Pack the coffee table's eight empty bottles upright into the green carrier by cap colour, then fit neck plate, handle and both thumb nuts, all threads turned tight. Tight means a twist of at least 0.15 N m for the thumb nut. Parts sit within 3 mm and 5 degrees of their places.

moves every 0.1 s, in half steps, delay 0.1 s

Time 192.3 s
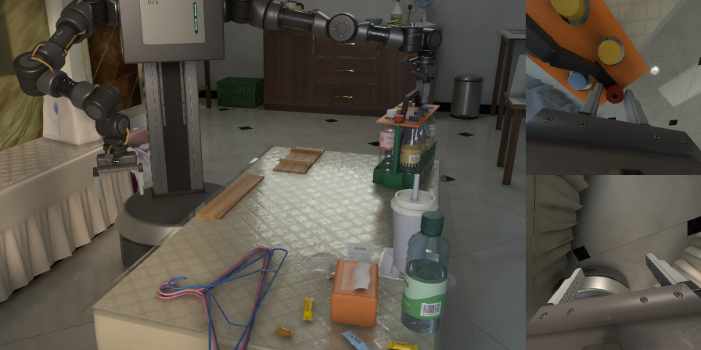C520 R390640592500600500404500471110e335550604 L640591692500600500485500599039e568526698

L500500500500500500483
hold
hold
hold
hold
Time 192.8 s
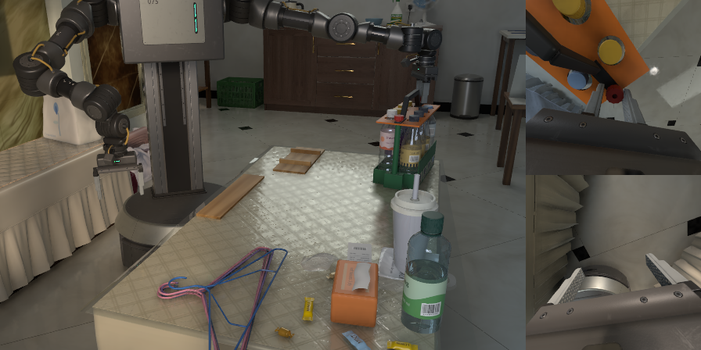C520 R390640592500600500404500471110e335550604 L640591692500600500485499599027e568526698

hold
L499498499500508500494
L499498499500542500500
L499498499500578500500
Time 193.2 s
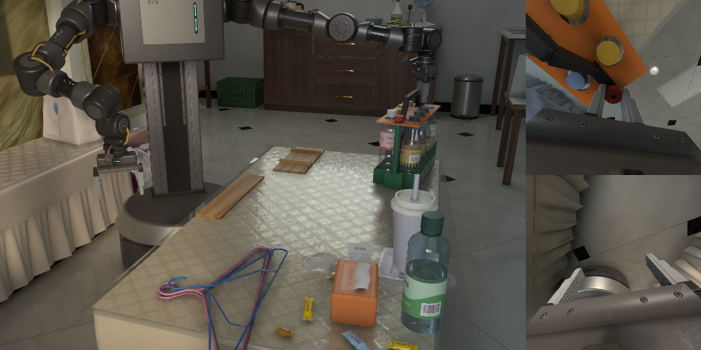C520 R390640592500600500404500471110e335550604 L640591692500600501487499599027e568526698

L499498499500598500500e496528504
L499498499500600500500
L499498499499602501500e492538512
L499498499499600501500
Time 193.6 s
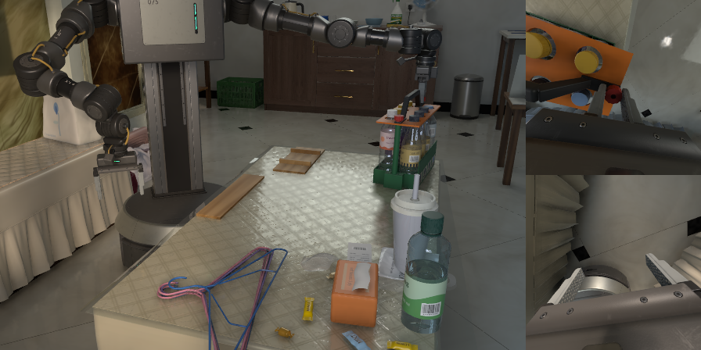C520 R390640592500600500404500471110e335550604 L640591692500600501549499587027e567531699

L499498499500600500500
L499498499500600500500
L499498499499600501500
L497498497500602500500
